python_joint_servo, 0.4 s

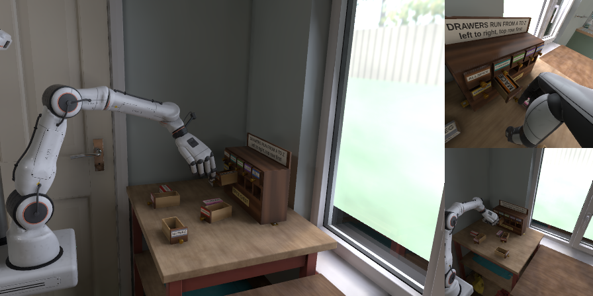R joints -19 14 92 -53 68 88, 700 122 117, 26 24 -93, 41 -90 -12, 41, tips 21 22 176, 19 107 177, 8 61 105, -14 57 94, -31 55 85. Torso joints 375. Base. Camera 193 -1229 600, 39 89 -25, 92 -39 3
arm.servo_j([-0.330, 0.248, 1.607, -0.922, 1.185, 1.540])
arm.gripper.move(0.041)
arm.move_thumb(0.021, 0.022, 0.176)
arm.move_index(0.019, 0.107, 0.177)
arm.move_middle(0.008, 0.061, 0.105)
arm.move_ring(-0.014, 0.057, 0.094)
arm.move_little(-0.031, 0.055, 0.085)
torso.move(0.375)
base.move(0.000, 0.000, 0.000)

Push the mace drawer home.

arm.servo_j([-0.299, 0.375, 1.434, -0.904, 1.187, 1.473])
arm.gripper.move(0.044)
arm.move_thumb(0.021, 0.021, 0.176)
arm.move_index(0.023, 0.113, 0.178)
arm.move_middle(0.008, 0.062, 0.105)
arm.move_little(-0.030, 0.055, 0.084)
